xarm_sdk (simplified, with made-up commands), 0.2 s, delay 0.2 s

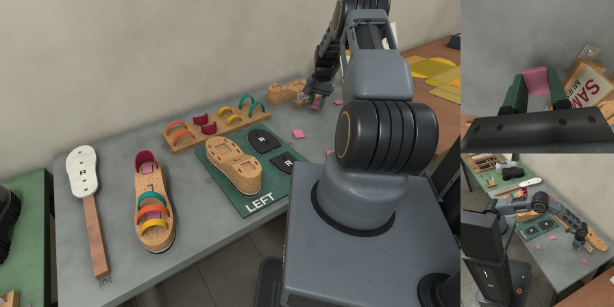R 103 -578 37, -1 -1 -100, 94 -34 0, 34. Base. Camera 202 361 555, 21 -72 -66, -97 -24 -5
arm.set_servo_cartesian([102.6, -578.1, 36.6, -179.9, 0.5, 70.1])
arm.set_gripper_position(304)
base.move(0.0, 0.0, 0.0)

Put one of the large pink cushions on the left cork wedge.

arm.set_servo_cartesian([164.2, -501.7, 52.3, -179.8, 0.3, 46.2])
arm.set_gripper_position(292)
base.move(0.2, 0.0, 0.0)
